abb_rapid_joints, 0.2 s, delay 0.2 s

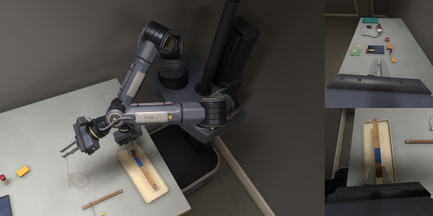R joints -46 57 -27 90 50 42 82, 470 127 55, 1 50 -87, 100 -1 0, 17. L joints 5 43 35 70 -77 34 -140, 740 111 289, 82 -14 -55, -19 -98 -4, 9. Torso joints 523. Camera 836 654 1240, -41 -44 -80, -82 56 11
T_ROB_R: MoveAbsJ [-45.5,57.0,-26.8,89.8,49.5,41.6,82.2], vmax, fine, tool0;
T_ROB_R: g_MoveTo 16.6;
T_ROB_L: MoveAbsJ [5.2,43.2,34.5,70.4,-76.7,34.1,-139.6], vmax, fine, tool0;
T_ROB_L: g_MoveTo 8.6;
Set_torso [522.5];

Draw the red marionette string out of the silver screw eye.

T_ROB_R: MoveAbsJ [-45.4,57.0,-26.7,89.9,49.6,41.5,82.0], vmax, fine, tool0;
T_ROB_R: g_MoveTo 0.0;
T_ROB_L: MoveAbsJ [5.3,43.2,34.6,70.3,-76.6,34.2,-139.8], vmax, fine, tool0;
T_ROB_L: g_MoveTo 7.6;
